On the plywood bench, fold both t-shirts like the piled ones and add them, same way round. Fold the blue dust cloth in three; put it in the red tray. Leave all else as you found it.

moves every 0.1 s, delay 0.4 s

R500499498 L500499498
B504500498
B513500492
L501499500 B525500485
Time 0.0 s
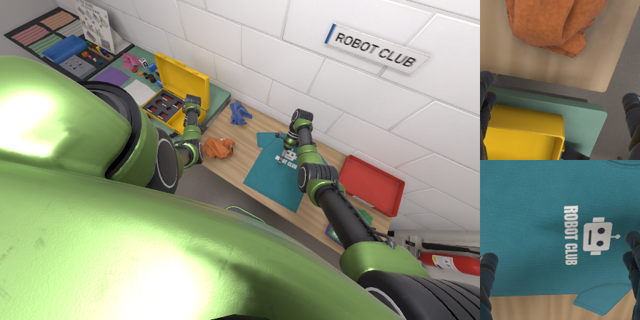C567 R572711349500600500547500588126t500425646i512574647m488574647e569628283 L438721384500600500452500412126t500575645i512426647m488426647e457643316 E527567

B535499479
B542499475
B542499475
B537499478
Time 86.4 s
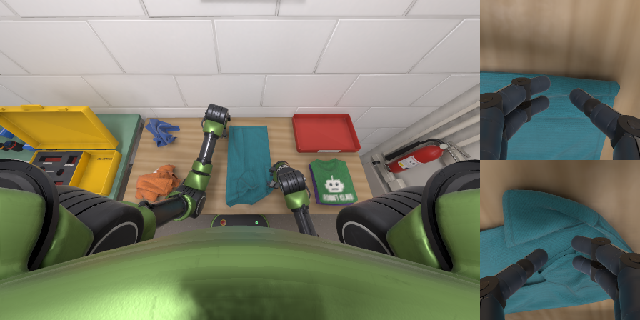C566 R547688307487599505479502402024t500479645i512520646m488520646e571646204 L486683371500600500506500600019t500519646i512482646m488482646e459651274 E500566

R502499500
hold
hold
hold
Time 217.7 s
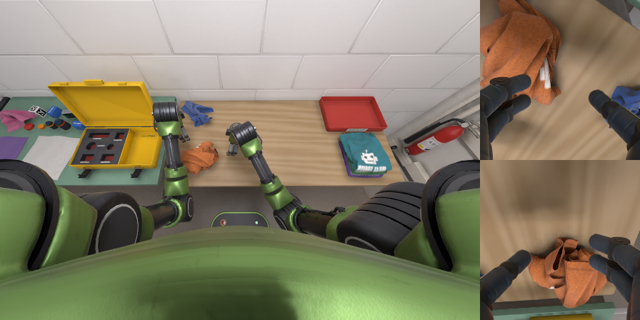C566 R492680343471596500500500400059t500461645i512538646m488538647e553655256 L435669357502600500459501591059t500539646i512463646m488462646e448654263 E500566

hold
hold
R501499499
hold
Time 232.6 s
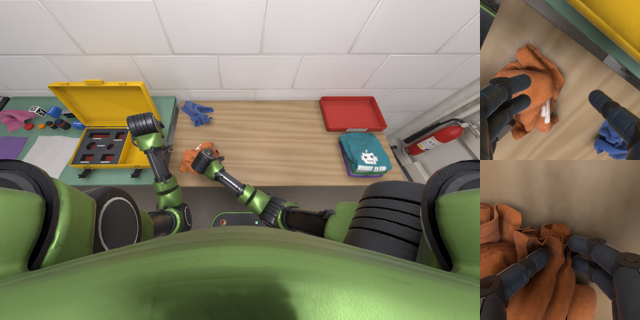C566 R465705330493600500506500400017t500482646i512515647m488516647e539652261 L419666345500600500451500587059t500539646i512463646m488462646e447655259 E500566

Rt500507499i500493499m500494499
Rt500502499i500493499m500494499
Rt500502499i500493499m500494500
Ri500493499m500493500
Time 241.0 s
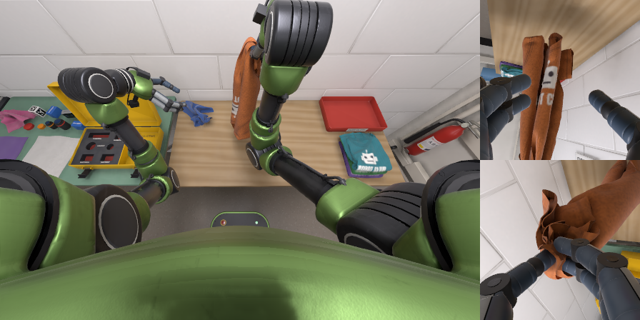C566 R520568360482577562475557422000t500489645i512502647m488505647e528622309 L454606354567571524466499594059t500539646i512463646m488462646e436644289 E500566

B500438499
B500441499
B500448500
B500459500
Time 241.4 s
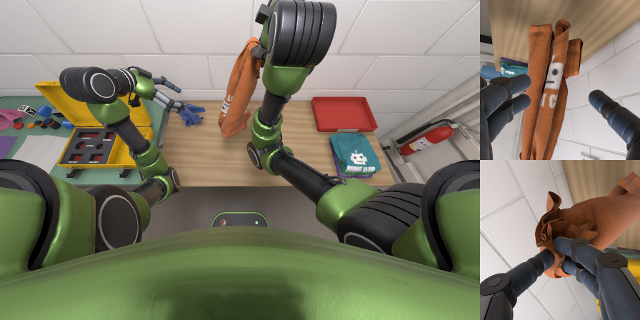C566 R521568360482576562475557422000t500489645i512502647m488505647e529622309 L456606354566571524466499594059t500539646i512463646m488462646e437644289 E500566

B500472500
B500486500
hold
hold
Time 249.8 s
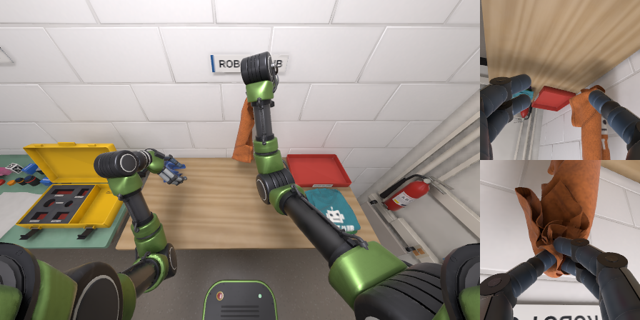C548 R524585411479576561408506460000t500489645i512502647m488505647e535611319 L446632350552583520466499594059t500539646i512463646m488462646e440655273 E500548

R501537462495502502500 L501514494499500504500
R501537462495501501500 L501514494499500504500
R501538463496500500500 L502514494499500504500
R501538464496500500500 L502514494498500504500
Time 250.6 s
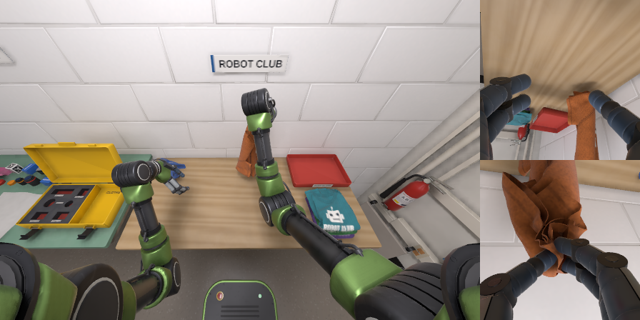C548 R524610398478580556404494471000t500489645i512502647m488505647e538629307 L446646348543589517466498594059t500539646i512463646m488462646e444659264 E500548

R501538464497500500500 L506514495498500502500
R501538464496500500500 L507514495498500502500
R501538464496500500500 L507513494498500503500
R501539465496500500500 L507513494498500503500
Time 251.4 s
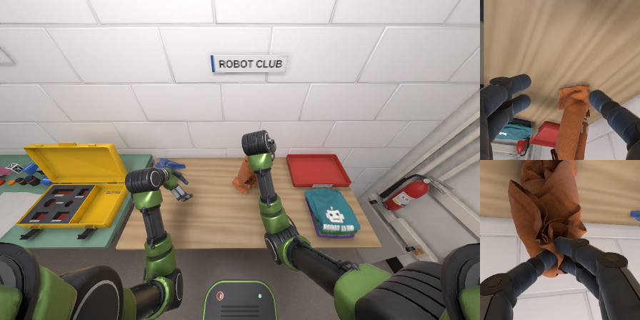C548 R524636375477584550405491471000t500489645i512502647m488505647e543648285 L448656345537592512466501594059t500539646i512463646m488462646e447660257 E500548

R501541467494499499500 L508516494498500503500
R501541467494499499500 L508517493498501503500
R501541468493499499500 L509517493498501502500
R501541468493500499500 L509517493498500502500
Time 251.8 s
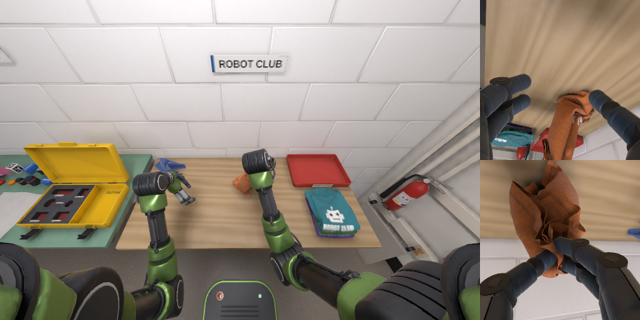C548 R524649364477586546405490471000t500489645i512502647m488505647e547655272 L451661343535593510467502594059t500539646i512463646m488462646e448661253 E500548

R501541469493500499500 L510518493497500502500
R501542469493500498500 L510518493498500502500
R501543470493499498500 L511518493498500503500
R500543471492499498500 L511519493498500503500
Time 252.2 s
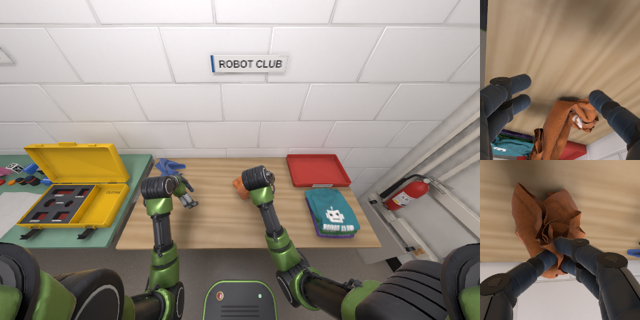C548 R524663353477589540405489470000t500489645i512502647m488505647e551659260 L453666341532594508467503594059t500539646i512463646m488462646e449661249 E500548

R500544472492499498500 L512518493497500503500
R500545474492500498500 L512519493497501502500
R500545475492500498500 L513519493497501502500
R501545476492500498500 L513519493498501502500
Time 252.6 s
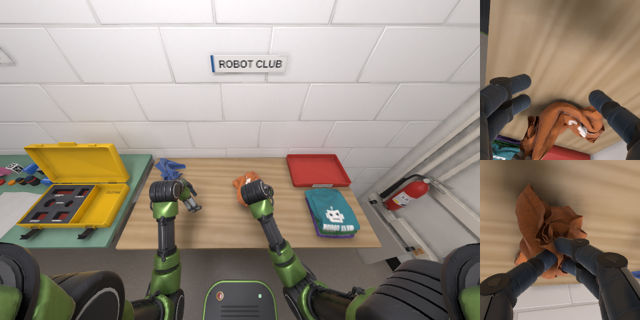C548 R524677343479592533405488471000t500489645i512502647m488505647e555661251 L456673339529595505467505594059t500539646i512463646m488462646e450661245 E500548

R501538480493499498500 L512516494498500502500
R501529485495499498500 L510512495499500502500
R500517491 L506507497
hold
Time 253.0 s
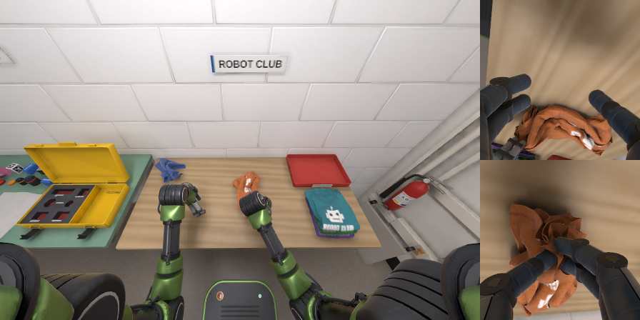C548 R523692335481595524405488472000t500489645i512502647m488505647e558661244 L460679337527596502467507594059t500539646i512463646m488462646e450661242 E500548

hold
hold
hold
hold
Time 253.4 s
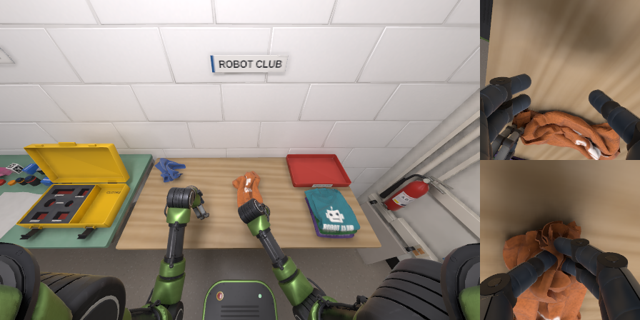C548 R523704329483597518405488472000t500489645i512502647m488505647e560661241 L463684336524597500467508594059t500539646i512463646m488462646e450661239 E500548

hold
R499499500 L499499499
hold
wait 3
E500509
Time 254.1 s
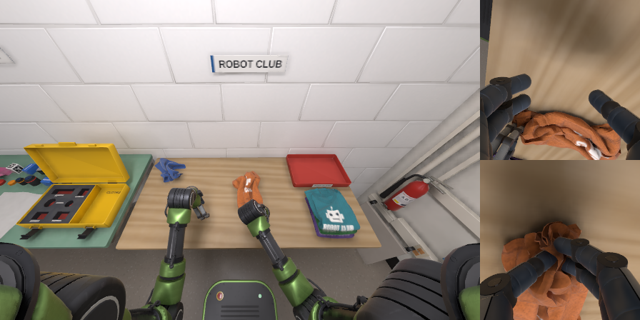C548 R523704329483597517405488472000t500489645i512502647m488505647e560661241 L463684336524597500467508594059t500539646i512463646m488462646e450661239 E500548

E500530
E500556
E500570
E500563
hold
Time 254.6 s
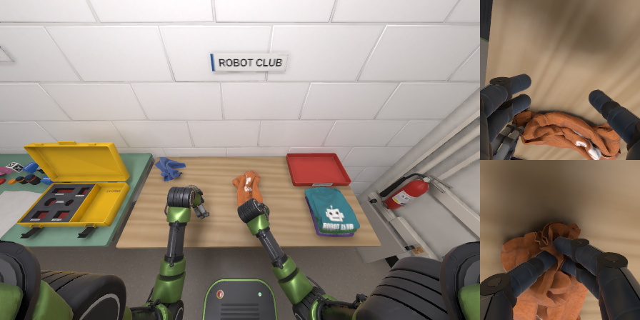C549 R523704329483597517405488472000t500489645i512502647m488505647e560661242 L463684336524597500467508594059t500539646i512463646m488462646e450661240 E500549

hold
hold
hold
hold
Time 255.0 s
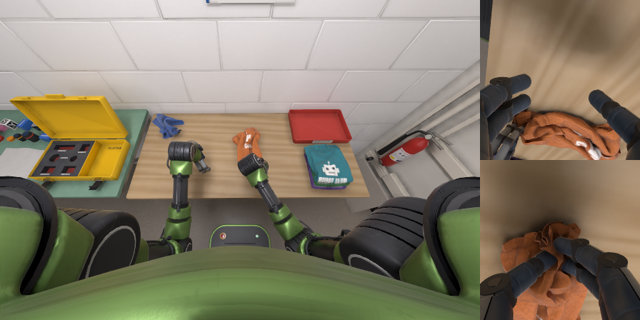C564 R523699333483597518405488472000t500489645i512502647m488505647e560656245 L463679340524597500468508594059t500539646i512463646m488462646e450656243 E500564

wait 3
Rt500516492i500488494m500488494
Rt500505496i500501497m500500497
Rt500490500i500517500m500514500
Rt500484500i500523500m500519500
Rt500483501i500522500m500520500
Rt500491500i500512500m500511500
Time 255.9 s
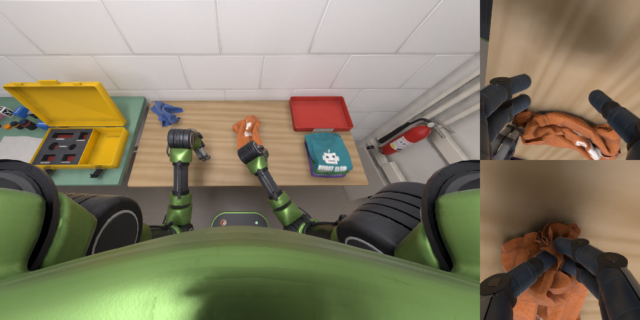C566 R523698333483597518405488472000t500489645i512502647m488505647e560656246 L463678340524597500468508594059t500539646i512463646m488462646e450656244 E500566

Rt500497500i500504500m500504500
hold
hold
hold
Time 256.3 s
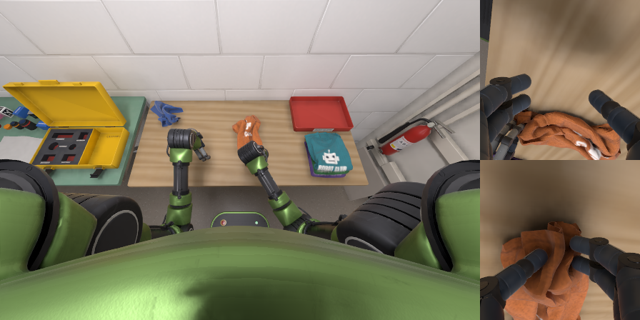C566 R523698333483597517405488472029t500476645i512522646m488522647e560656246 L463678340524597500468508594059t500539646i512463646m488462646e450656244 E500566

R500497497501500500500 L505502496500501499500t500492500i500507500m500507500
R500494494502499499500 L512504493500502499500t500488500i500512500m500512500
R502490491504497499500 L521508488500503498500t500495500i500503500m500504500
R504487488506495499500 L527510486501504498500t500495499i500504500m500505500
R507484486508494499500 L531511485501504497500t500496500i500503500m500503500
R509482485510493499500 L534511485501504497500t500495499m500504499
R513480485512492499500 L535511487501504496500t500489497i500509498m500508498
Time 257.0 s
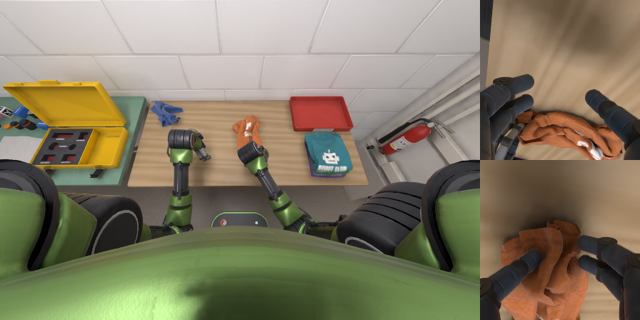C566 R523697332483597519405489471036t500473645i512526646m488526646e561656244 L465679339525597500469508595044t500531646i512470647m488469647e450656242 E500566

R516480485513491499500 L535510488501504497500t500498500i500502500m500502500
R516482487512491500500 L529508491501503497500t500494499i500505499m500505500
R513486489509493500500 L522506493501503498500t500505502i500498501m500498501
R508491493506495500500 L513503496
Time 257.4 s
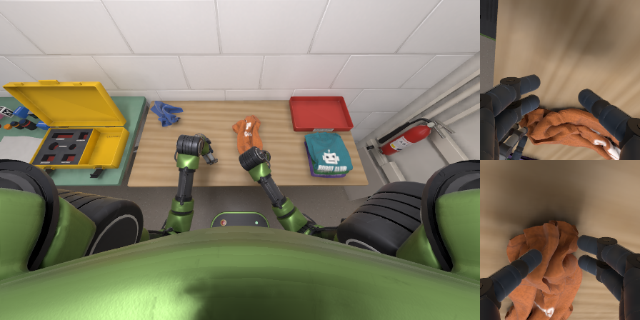C566 R525692329483595526407493464036t500473645i512526646m488526646e566655236 L475683334528596499473508596036t500526645i512473647m488473646e448655237 E500566

hold
R501498499 L502500499
hold
hold
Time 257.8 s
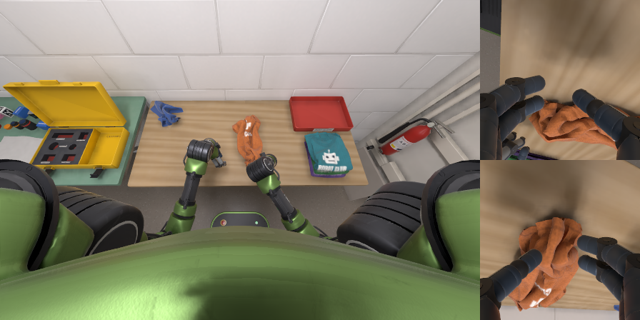C566 R530687325481592535410498456036t500473645i512526646m488526646e572653228 L484685332530595499477508597028t500522644i512477646m488477646e446655236 E500566

R502500502499498498500t500504500i500496500m500495500
R505500505497494496500
R508500510496490494500t500504500i500496500m500495500
R509500513495486493500t500504500i500496500m500495500
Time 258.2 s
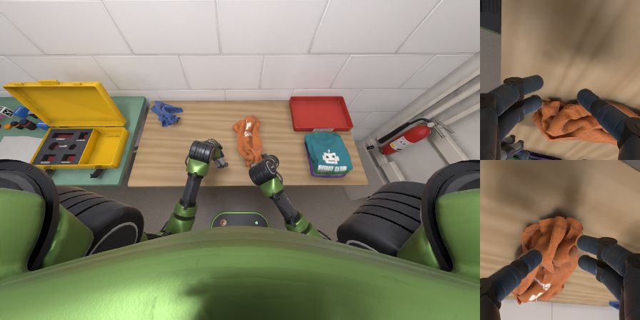C566 R531686325480591537411500454036t500473645i512526646m488526646e574653226 L486686331531595499478508597035t500526646i512475647m488474646e446655236 E500566

R509501514494484492500t500504500i500496500
R509502515494482491500t500501500i500499500m500499500
R509503514494482492500t500506498i500495499m500495498
R509504513494482492500t500501500i500499500m500498500
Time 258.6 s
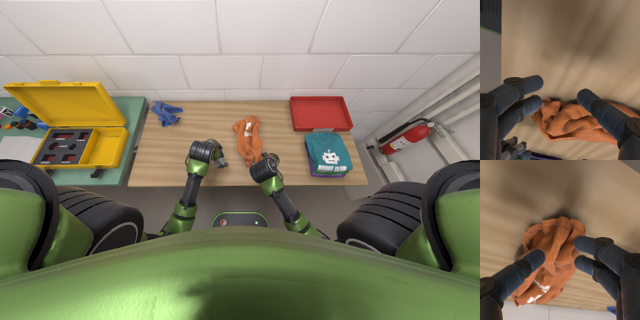C566 R532686326481592534414501449028t500476645i512522646m488521646e572653227 L486686331531595499478508597035t500526646i512475647m488474646e446655236 E500566

R508504512494482493500t500507498i500495499m500494499
R506505512495481493500t500499501i500501501m500502501
R505505511495481494500t500503500i500497500m500498500
R504507511495481494500t500497502i500502501m500503501
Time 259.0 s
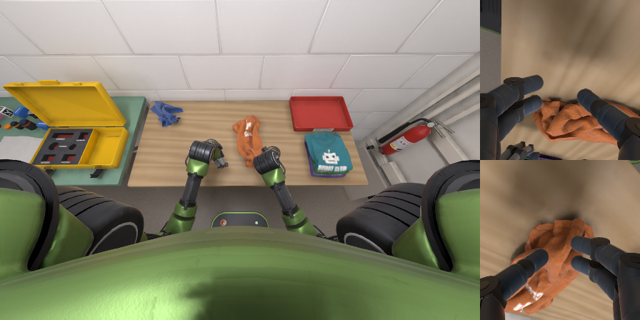C566 R535687331484596523426504433021t500480645i512519646m488518646e568654230 L486686331531595499478508597035t500526646i512475647m488474646e446655236 E500566

R504509510495481494500
R503511509495481495500
R502514508495480495500
R502516507496481496500m500501500
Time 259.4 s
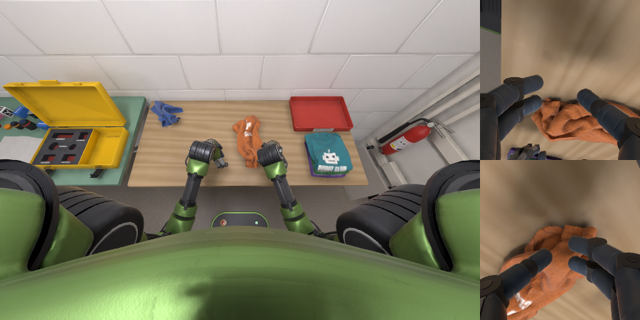C566 R538689335488598514442504419016t500483644i512517646m488516646e564655235 L486686331531595499478508597035t500526646i512475647m488474646e446655236 E500566

R501514506497484497500
R501511504498488498500
R500507502499492499500
hold
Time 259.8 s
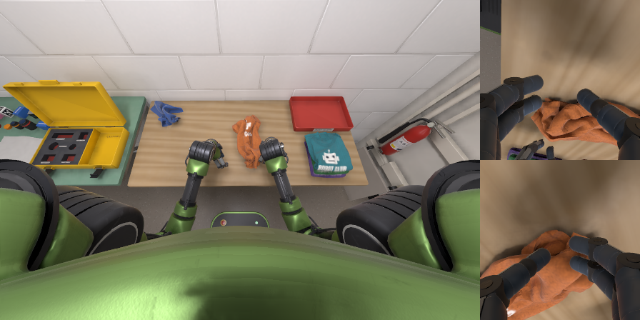C566 R539692338492600505462502408019t500481646i512518647m488517647e563655238 L486686331531595499478508597035t500526646i512475647m488474646e446655236 E500566

hold
R500499499500500500500
hold
hold
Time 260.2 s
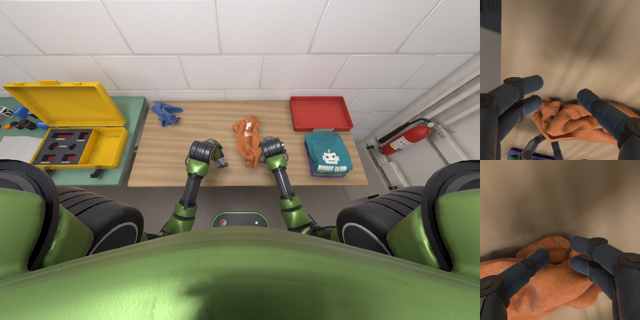C566 R539697339495600501477499403019t500481646i512518647m488518647e562656240 L486686331531595499478508597035t500526646i512475647m488474646e446655236 E500566

R500503500t500498500i500502500m500502500
R499506501
R499511502500500499500
R498514503
R498516503500500499500
R498516503500500499500
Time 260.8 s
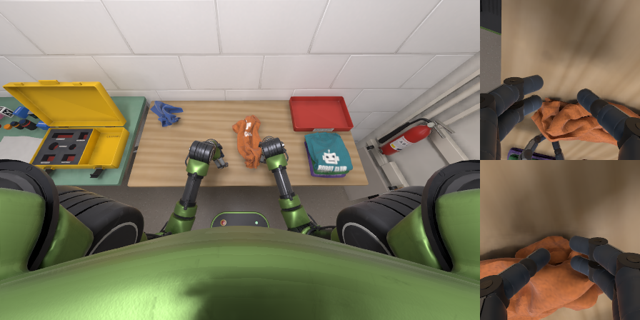C566 R539697340495600500478499402021t500480646i512519647m488519647e562656240 L486686331531595499478508597035t500526646i512475647m488474646e446655236 E500566

R498514502
R499510502
R499506501
hold
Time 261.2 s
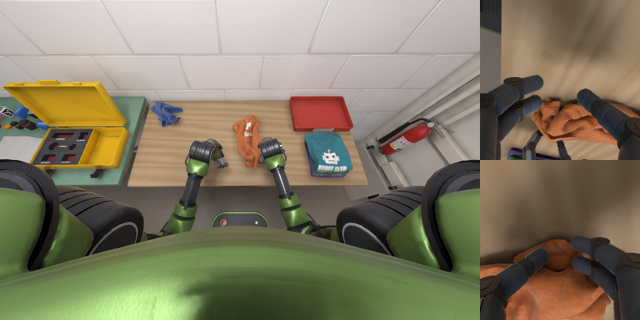C566 R539701341496600500478499402023t500479646i512520647m488520647e562656241 L486686331531595499478508597035t500526646i512475647m488474646e446655236 E500566

hold
hold
hold
R500500499
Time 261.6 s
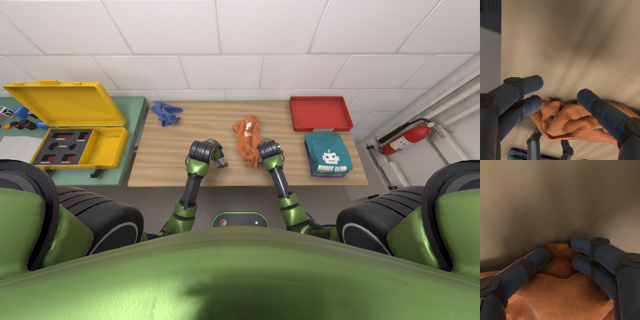C566 R538706342496600500478499402023t500479646i512520647m488520647e561656242 L486686331531595499478508597035t500526646i512475647m488474646e446655236 E500566

R500501499
hold
R500501499
R500501499
R500501499
R500501499
hold
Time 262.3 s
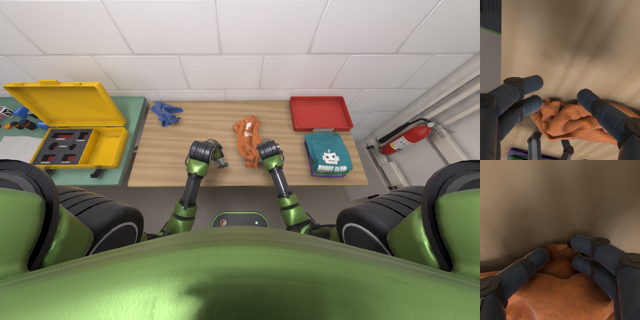C566 R538706342496600500478499402023t500479646i512520647m488520647e561656242 L486686331531595499478508597035t500526646i512475647m488474646e446655236 E500566

hold
hold
R500501499
hold
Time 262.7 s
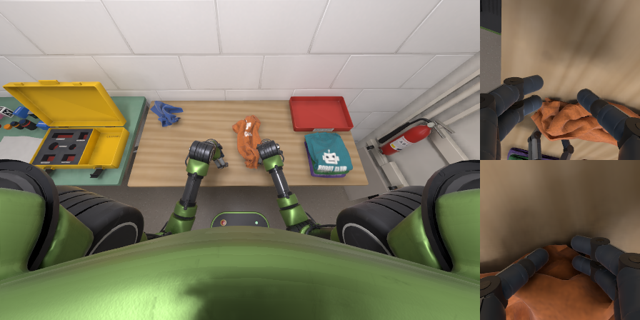C566 R538706342496600500478499402023t500479646i512520647m488520647e561656242 L486686331531595499478508597035t500526646i512475647m488474646e446655236 E500566

hold
R500501499t500499500
hold
hold
R500501499t500499500
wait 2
R500501499t500504500i500495500m500495500
hold
Rt500504500i500495500m500495500
Rt500504500i500495500m500495500
R500502499t500504500i500495500m500495500
